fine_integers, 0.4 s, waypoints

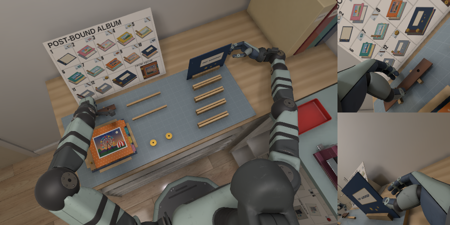R 607 -398 94, -2 100 0, 100 2 1, 17, tips 13 24 104, 18 54 106, 4 54 105, -11 55 103. L 604 249 59, 1 -1 -100, -100 -1 -1, 29, tips 12 -18 104, 20 -60 105, 5 -61 105, -8 -34 55. Base. Camera 154 119 952, 33 -15 -93, -40 -92 1
60672,-39792,9418,-11868,-12250,-12078,1714,1309,2443,10435,1776,5394,10561,358,5439,10512,-1075,5465,10259,60397,24927,5868,-22280,22134,-149,2942,1235,-1837,10412,1979,-6013,10522,530,-6065,10507,-835,-3368,5540,0,0,0

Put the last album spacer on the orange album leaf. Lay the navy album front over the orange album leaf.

60361,-33858,9752,-11885,-12241,-12054,1746,1320,2439,10394,1777,5383,10560,360,5431,10513,-1072,5465,10257,60090,25105,3642,-22224,22082,-74,2930,1251,-1866,10414,1977,-6019,10520,524,-5982,10502,-834,-3372,5499,-14,16,0
